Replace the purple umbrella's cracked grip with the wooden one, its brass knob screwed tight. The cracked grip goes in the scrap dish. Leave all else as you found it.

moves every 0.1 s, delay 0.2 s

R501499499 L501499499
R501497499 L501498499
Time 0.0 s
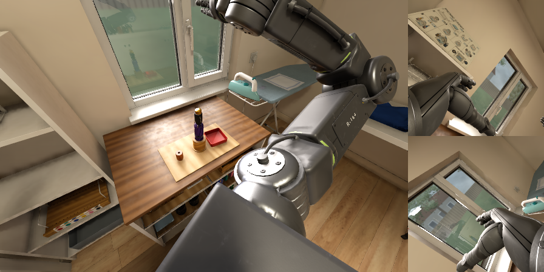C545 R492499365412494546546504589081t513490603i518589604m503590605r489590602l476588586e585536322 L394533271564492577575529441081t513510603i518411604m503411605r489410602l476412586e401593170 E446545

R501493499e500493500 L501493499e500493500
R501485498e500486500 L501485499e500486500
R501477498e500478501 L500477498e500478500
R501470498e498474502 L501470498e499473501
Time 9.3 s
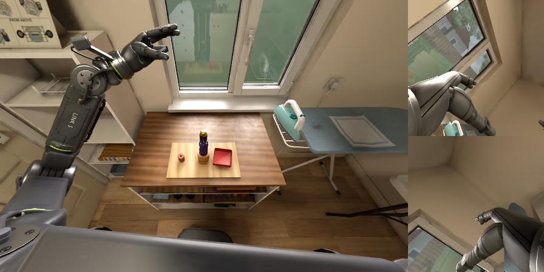C552 R612496308494494600600504506081t513489603i520589604m505590605r492534556l482532550e623534206 L480532343597485483486520403081t513511603i520411604m505411605r492467556l482467550e398592284 E505552

L495536508444518467500
L493544510436520462500e507526476
L490553512428521457500e508528471
L488564513421522453500e508528466
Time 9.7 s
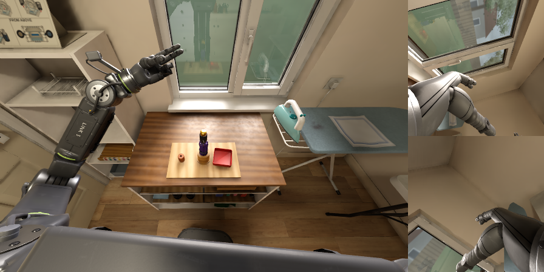C552 R612496308494494600600504506081t513489603i520589604m505590605r492534556l482532550e623534206 L479540346585450484470478407081t513511603i520411604m505411605r492467556l482467550e399598279 E505552

L487576512415523448500e507528461
L487589508411523442500e508526456
L488600500407522437500e508524451
L490608490405520433500e508521447
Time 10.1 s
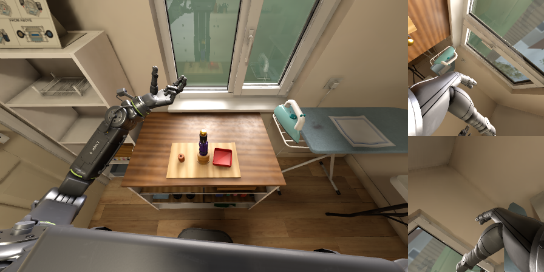C552 R612496308494494600600504506081t513489603i520589604m505590605r492534556l482532550e623534206 L474559352549418530428443461081t513511603i520411604m505411605r492467556l482467550e401608268 E505552

L492611480405517430500e507517446
L496607471407512428500e507512448
L500596466411507427500e506507454
L505580466417502429500e506504463
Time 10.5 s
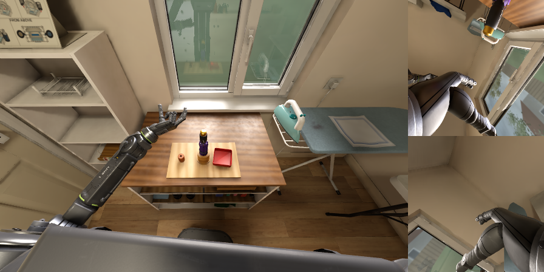C552 R612496308494494600600504506081t513489603i520589604m505590605r492534556l482532550e623534206 L470596353516469594402506519081t513511603i520411604m505411605r492467556l482467550e404615251 E505552

L509563470424497433500
L512545478432494439500
L513530487439491444500e502502498
L514517495446489450500e501502507
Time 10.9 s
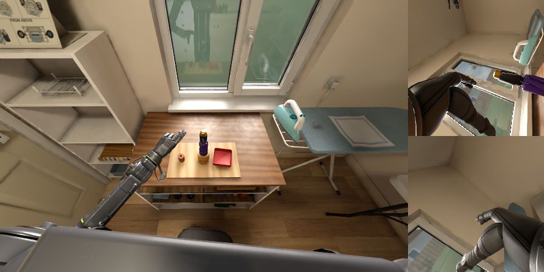C552 R612496308494494600600504506081t513489603i520589604m505590605r492534556l482532550e623534207 L471628342530548582443578476081t513511603i520411604m505411605r492467556l482467550e406618237 E505552

L513507502452486456500e501501513
L512501505458485462500e501500517
L510497507464485466500e500500519
L508496507469485471500e500500518
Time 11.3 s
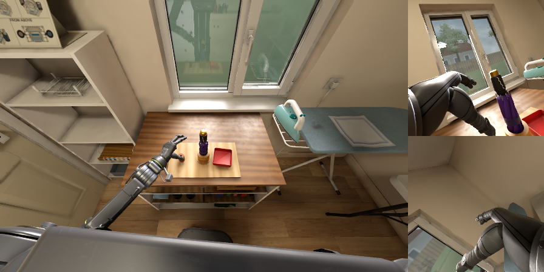C552 R612496308494494600600504506081t513489603i520589604m505590605r492534556l482532550e623534207 L477637338559565547495561421081t513511603i520411604m505411605r492467556l482467550e407618238 E505552

L506496506474486475500e500500517
L503495506479487480500e500499515
L502496504483489484500e500499512
L501497503488492489500e500499509
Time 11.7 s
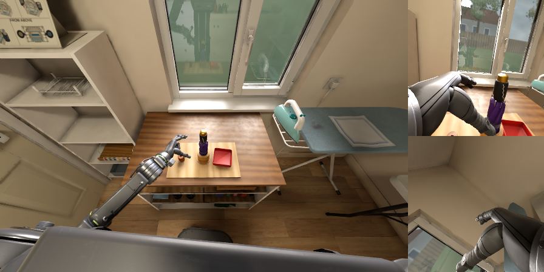C552 R612496308494494600600504506081t513489603i520589604m505590605r492534556l482532550e623534207 L481636340575557535526522406081t513511603i520411604m505411605r492467556l482467550e407618244 E505552

L501498501492495493500
hold
hold
hold
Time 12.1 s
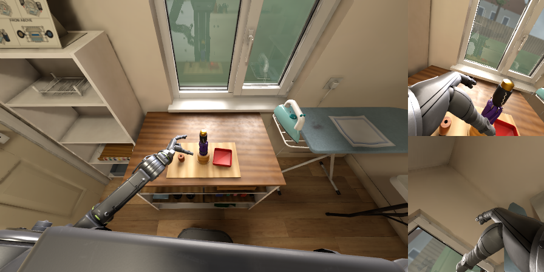C552 R612496308494494600600504506081t513489603i520589604m505590605r492534556l482532550e623534207 L482635341579550534539501408081t513511603i520411604m505411605r492467556l482467550e407618247 E505552

hold
hold
hold
L498499499
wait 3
R495505502499498499500t500502501i500496501m500498500 Lt500498500i500504501m500502500
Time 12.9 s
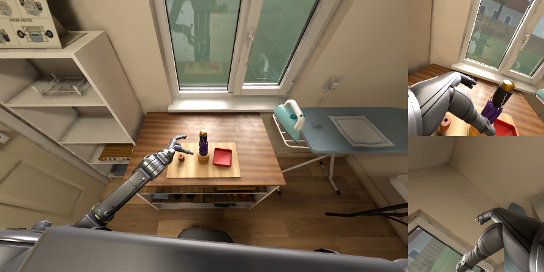C552 R612496308494494600600504506081t513489603i520589604m505590605r492534556l482532550e623534207 L482634341580550534539500408081t513511603i520411604m505411605r492467556l482467550e407618247 E505552

R491511505497496497500t500507501i500490501m500493500 Lt500495501i500508501m500505500
R484519510494494495500t500511501i500486501m500488500 L500501500t500495501m500505500
R479526515492492493500t500512501i500488500m500488500 Lt500494501m500505500
R473534520489489491500t500511500i500496500m500489500 L500502501t500497501m500501500
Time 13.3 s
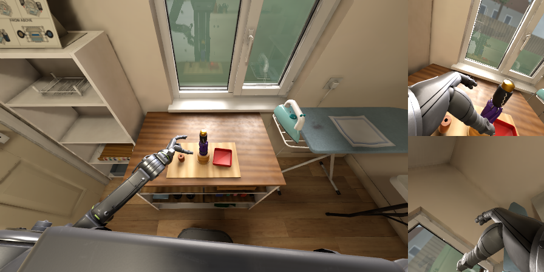C552 R610498309491496600600503509076t513494604i520581606m505585605r492534556l482532550e623534207 L481634341580550534539500408079t513507604i520417605m505414605r492467556l482467550e407618247 E505552

R468540524487487489500t500505500i500497500m500495500 L500502502t500487502i500505501m500505501r500499499l500500499
R465544525486486488500t500501500i501500500m500499500 L501502502500499499500t500498500i500501500m500502500l499500500
R463545526486485488500t500511500i500493500m500495500r500500499l500500499e508507527 L501502502t500492501i500504501m500505500l500500499
R462545525486485487500t500502500i500499500m500498500l500501500e509513534 L501502502t501481499i500510500m500510499r500500498l500500498
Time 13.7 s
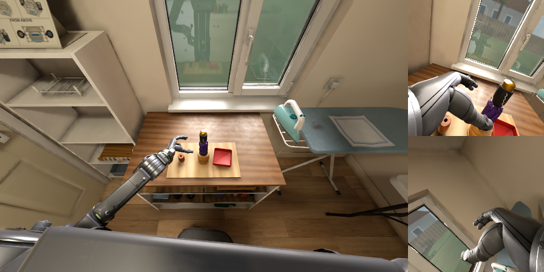C552 R601510316480510597598494521055t513505605i520573606m505573605r492534556l482532550e624535210 L482635342580550534539500408066t513499606i520421606m505418606r492466555l482467550e408618248 E505552

R461544524486485487500t500512499i499495500m500493499r500500499l500500499e511529547 L500502501500500500500t500504499i500498500m500499500r500500501l500500501
R461542523487485487500t500496500i500502500m500501500l500500501e511553561 L500502501m500496500l500500501
R461541523488485487500t500496500e505565569 L500502501
R460540522488485487500e498555563 L501502502
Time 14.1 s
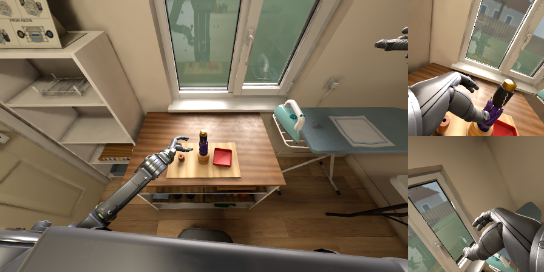C552 R588526325467529590591485539043t513513605i519569606m505569605r492534555l482533550e628540221 L482636343580550534540500408056t513492606i520424606m505423605r492466555l482467549e409619248 E505552

R458540522488485487500e493537554 L501503502
R456539520488485487500e491517544 L500502501
R455539519488485486500e490509541 L500502501
R455539518488485486500e489503539 L500501501
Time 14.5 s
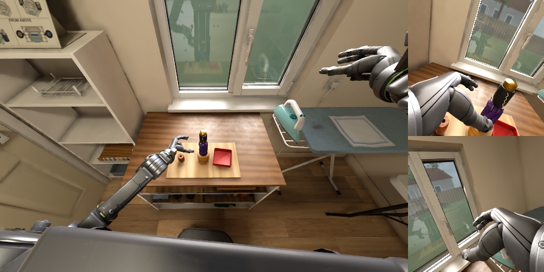C552 R575541333458547577580479556051t513508605i520571606m505571605r492534555l482533551e628558242 L483637343580550534540500408070t513502605i520420606m505419605r492466556l482467550e409619248 E505552

R455539518488485486500e488501539 L500503501
R455538517489485486500e487499538 L500503501
R456537516489485486500e484494538 L501502501
R456537514490485485500e483492537 L501502501
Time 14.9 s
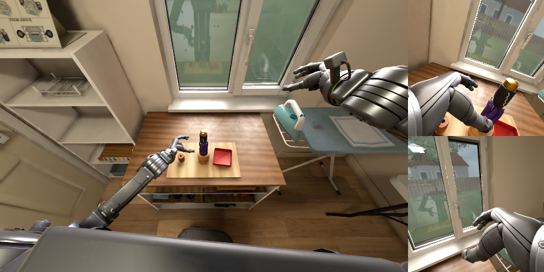C552 R560555339455564562565476572051t513507605i520571606m505571605r492534555l482533551e625561256 L483638344580550534540500408070t513502605i520420606m505419605r492466556l482467550e410619249 E505552

R456537513490485485500e481489537 L501502501
R455537512490484485500e479489537 L500502501
R455536512490484486500e476488537 L501502502
R455536511490485486500e473485538 L501502502
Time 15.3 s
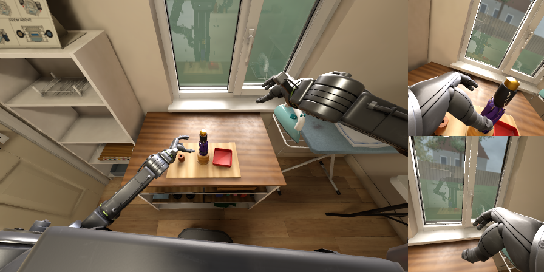C552 R545568344458578546547476585051t513507605i520571606m505571605r492534555l482533551e619559269 L483639345580550534540500408070t513502605i520420606m505419605r492466556l482467550e411620249 E505552

R456536510490485485500e469487538 L501502502
R457535510491485485500 L501502501
R457534509491485485500e463494536 L500501501
R457535508492485485500e461493533 L501502501
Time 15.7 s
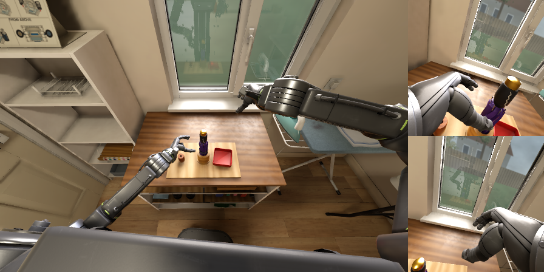C552 R529582348467590527525481595051t513507605i520571606m505571605r492534555l482533551e608553285 L484639346580550534540500408070t513502605i520420606m505419605r492466556l482467550e412620250 E505552

R458535507492485484500e458493532 L501502501
R458535507493484484500e457497529 L501503501
R459534507493485485500e455502527 L501502501
R462530506493486486500e456504524 L501502501
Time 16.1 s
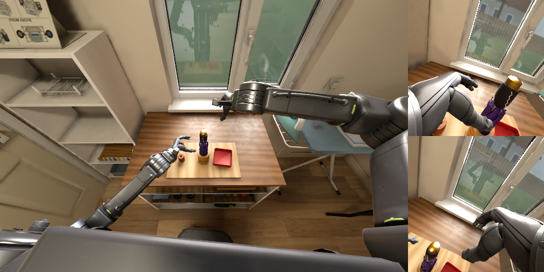C552 R517594350479597514507487599051t513507605i520571606m505571605r492534555l482533551e598552293 L484641346580550534540500408070t513502605i520420606m505419605r492466556l482467550e413620250 E505552

R467526505494488488500e460504519 L501501501
R474522503495490490500e466504514
R479517503497492493500e473503510 L501500500
R485512501498494495500
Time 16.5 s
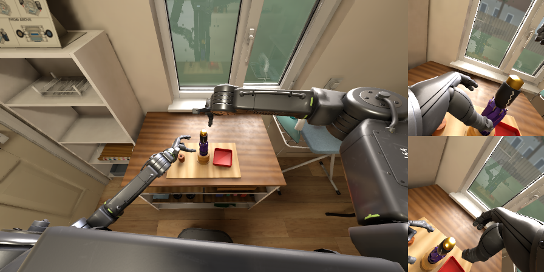C552 R505604352493600504490496599051t513507605i520571606m505571605r492534555l482533551e583552301 L485641347580550534540500408070t513502605i520420606m505419605r492466556l482467550e413620250 E505552

R490508500498496496500 L501500500
R495505499499498498500
hold
hold
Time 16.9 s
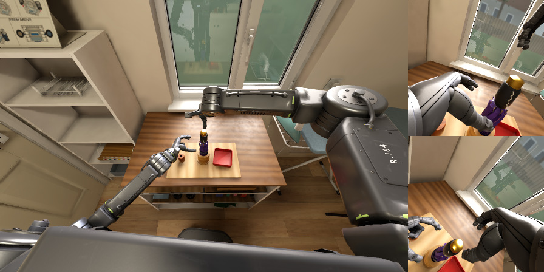C552 R500609353500600500483500599051t513507605i520571606m505571605r492534555l482533551e576553304 L485642347580550534540500408070t513502605i520420606m505419605r492466556l482467550e414621250 E505552

R501499499
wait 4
R501499498 L502499498
hold
hold
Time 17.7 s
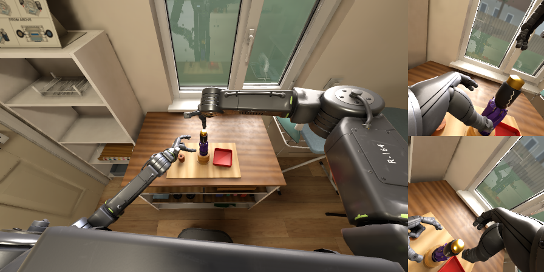C552 R499609353500600500482500598051t513507605i520571606m505571605r492534555l482533551e575553305 L485642347580550534540500408070t513502605i520420606m505419605r492466556l482467550e414621251 E505552

R501499498
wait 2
R501499499
R501500499 L504502501t500495500i500503500m500505500
R501503499t500507500i500497500m500496500l500500499 L512507504
R501506499t500502500i500499500m500498500 L520513507t500495500m500505500
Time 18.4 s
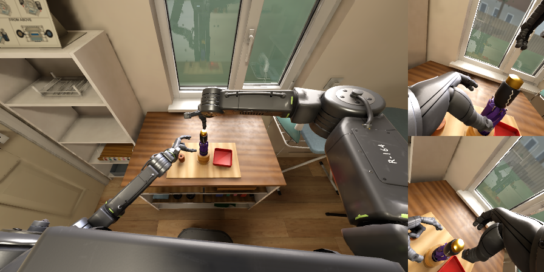C552 R500609353500600500482500598051t513507605i520571606m505571605r492534555l482533551e575553304 L485642347580550534540500408070t513502605i520420606m505419605r492466556l482467550e414621250 E505552

R501510498t500505500i500498500m500497500 L528518509t500496500i500502500m500505500
R502513498t501514498i500492499m500492498r500500499l500500498 L529520510t500496500i500502500m500505500
R502514498t500503500i500499500m500498500r500500501l501500500 L527518509t500496500i500503500m500505500e528508511
R501514498t500496500i500501500m500501500l500500501 L521513507t500496500m500505500
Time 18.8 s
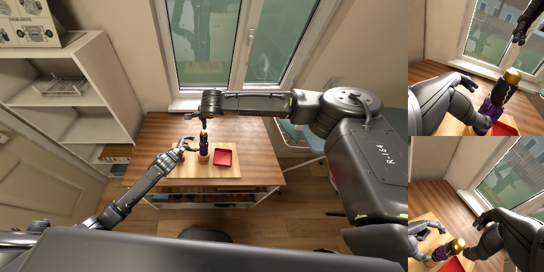C552 R500611353500600500482500598044t513512605i520569606m505568605r492534555l482533550e575555304 L492646350580550534539500408058t513496605i520423606m505426605r492466556l482467550e423624253 E505552

R500514498i500503500m500504501 L514509504t500496500i500502500m500505500
R500512498 L508505502t500496500i500503500m500505500
R500509498 Lt500496500m500505500
R501507498 Lt500501500m500501500
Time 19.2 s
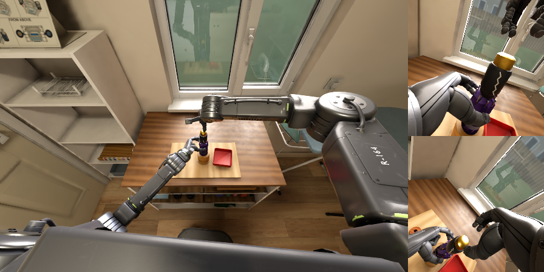C552 R500616353500600500482500598042t513513605i520568605m505567605r492534556l482533550e575557304 L498651352580550534539500408050t513491605i520426606m505432605r492466556l482467550e428625255 E505552

R501505499 Li500503500
hold
Li500503500
R500500499 Li500504500
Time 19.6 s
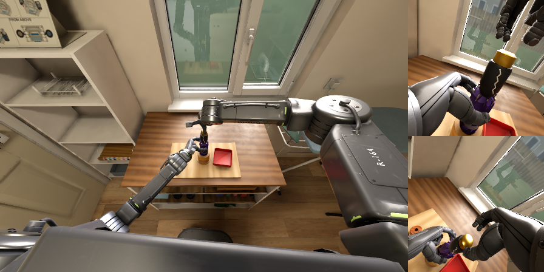C552 R500619353500600500482500598045t513511605i520568605m505568605r492534556l482533550e575559304 L499651353580550534540500408048t513492605i520430606m505433605r492466556l482467550e429626255 E505552

hold
Li500505500
Li500505500
Li500506500
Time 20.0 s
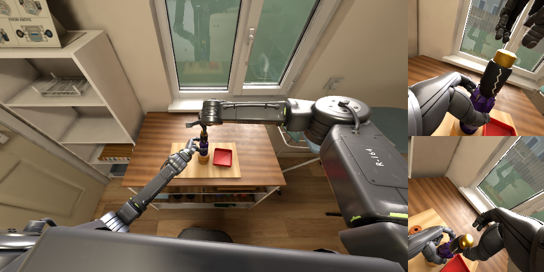C552 R500619353500600500482500598045t513511605i520568605m505568605r492534556l482533550e575559304 L499651353580550534540500408046t513492605i520434606m505433605r492466556l482467550e429626255 E505552

Lt500489499i500504499m500505499r500500499
Lt501478497i499508498m500510498r500500497l500500498
Lt502470494i499512497m500513497l501500498
Lt502473494i499514497m499512496
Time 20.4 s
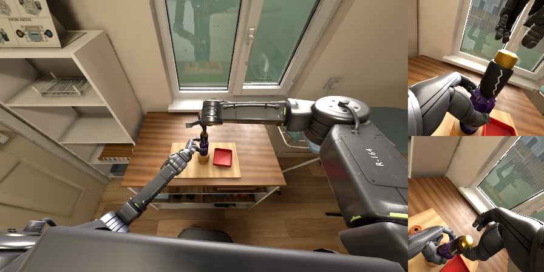C552 R500619353500600500482500598045t513511605i520568605m505568605r492534556l482533550e575559304 L499651353580550534540500408043t513491604i520436606m505435605r492466555l482467550e429626255 E505552

Lt502472493i499516496m499514496r500500498l501499498
R501500499t500504500i500497500m500497500 Lr500500498
R501506498t500506500i500495500m500495500 Lr500500498l500500498
R502512498i500495500m500495500 Lr499500498l500500498
R502516498t500505500i500495500m500495500
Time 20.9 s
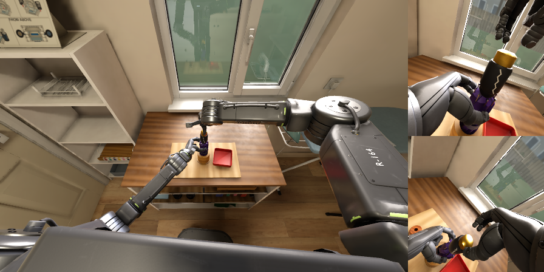C552 R500619353500600500482500598042t513512605i520567605m505567605r492534556l482533550e575559304 L499651353580550534540500408041t513489604i520436605m505436605r492466552l483466547e429626255 E505552

R502515498t500504500i500495500m500495500 Lt502471493r500500498l500500498
R501511498t500504500i500495500m500495500
R501506498t500504500i500495500m500495500 Lr500499498l500499498
R500503499t500505500i500495500m500495500
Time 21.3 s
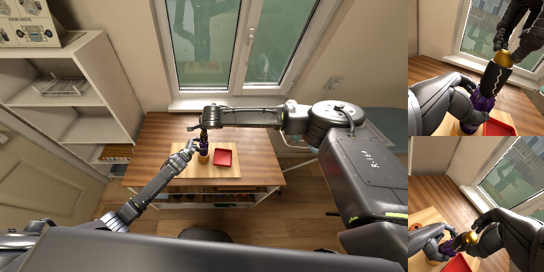C552 R501624353500600500482500598029t513518605i520560605m505560605r492534556l482533550e575562304 L499651353580550534540500408041t513489604i520436605m505436605r492466549l482466544e429626255 E505552

R500501499500499500500t500499500i500495500m500499500
Rt500507498i500498499m500497498r500500499
Rt501518495i499494498m500493497r500500498l501500498 Lr500499499
R501499499500499500500t503528490i498489496m500488495r500500497e499496501
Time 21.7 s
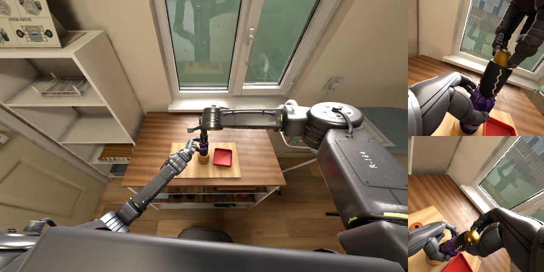C552 R501625353500600500482500598025t513519605i520556605m505557605r492534556l482533550e575563304 L499651353580550534540500408041t513489604i520437605m505436605r492465548l482465543e429626255 E505552

Rt503528490i498488496m500487495
R501498499500498500500i498486496r500500498l501500498
R500498498500497500500m499487495r500500498
R500499498500495500500r500500498l501500498
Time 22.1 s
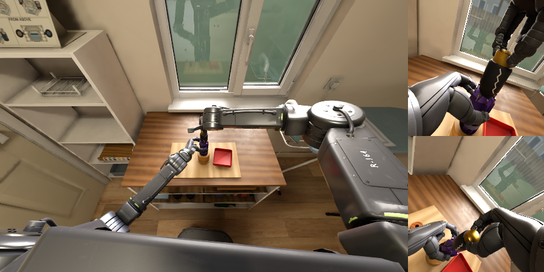C552 R501626352500600500481500598022t513522604i520556605m506556605r492533553l482533548e575562304 L499651353580550534540500408040t513489604i520436605m505436605r492464547l482465543e429626255 E505552

R500499499500492500500r500500498l500500498
R500499499500488500500
R500498499500483500500r500500498l500500498
R501498499500477500500
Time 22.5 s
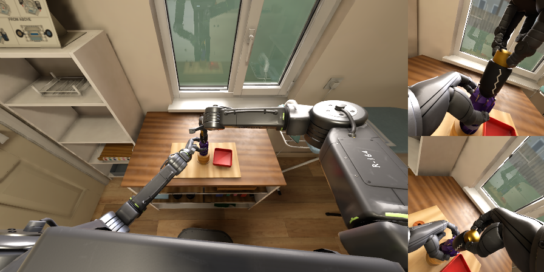C552 R501626353500600500473500596021t514522604i520556605m505556605r492533551l482533546e576562303 L499651353580550534540500408040t513489604i520436605m505436605r492464547l482465543e429626255 E505552

R501499498500471500500
R501499498500464500500t501527489r500501499l500501499e509489498
R500499498500457500500
R501499499500452500500
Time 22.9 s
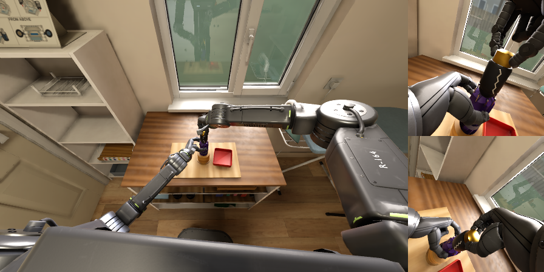C552 R501625352501600500449501586021t514522604i520556605m505556605r492533549l482533544e579561303 L499651353580550534540500408040t513490604i520437605m505436605r492464547l482465543e429626255 E505552

R501499500500448500500
R501499500500444500500r500501499l500501499
R500499499500437500500
R500499498499431501500
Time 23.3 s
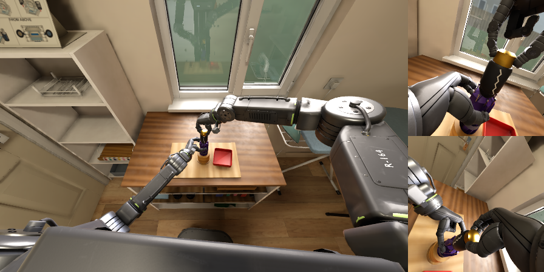C552 R501626353502600500408502540021t514522604i520556605m505556605r492534548l482534543e579561302 L499651353580550534540500408040t513489604i520437605m505436605r492464547l482465543e429626255 E505552

R499499497498427501500
R499499496498437501500r499501499e433507511
R498499496499459501500e450498507
hold
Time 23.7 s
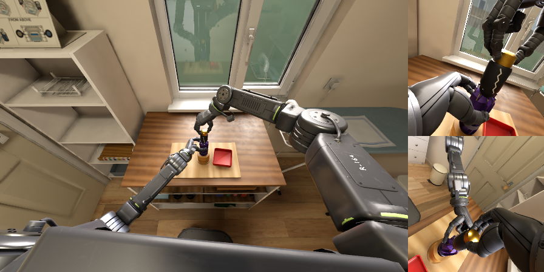C552 R501626353501600501404501471021t514522604i520556605m505556605r492535548l482535543e570568304 L499651353580550534540500408040t513489604i520436605m505436605r492464547l482465543e429626255 E505552

hold
R502499497 L502499499
Rt500526490
hold
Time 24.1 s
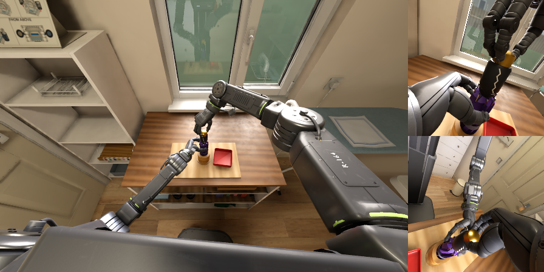C552 R500626352500600500414500448021t514522604i520556605m505556605r491536547l482535543e558568306 L499652352580550534540500408040t513489604i520436605m505436605r492464547l482465543e429626255 E505552

hold
hold
hold
hold
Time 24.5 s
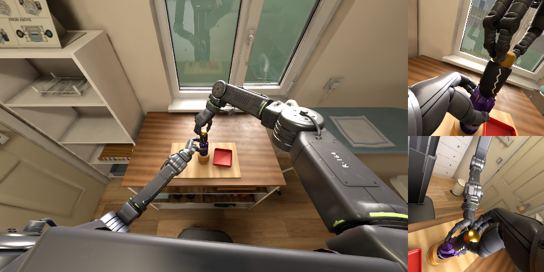C552 R501626352500600500414500448021t513522604i520556605m505556605r491536547l482535543e558568306 L499652353580550534540500408040t513489604i520437605m505436605r492464547l482465543e429626255 E505552

hold
R500498497500505500500t500515496i499492498m500493498
R500498497500514500500t500501500i500499500m500499500
R501499498500533500500t500499500i500501500m500501500
R501499499500552500500t501499500i500502500m500502500e551493492
R502499499501563500500t501499500i500503500m500502500
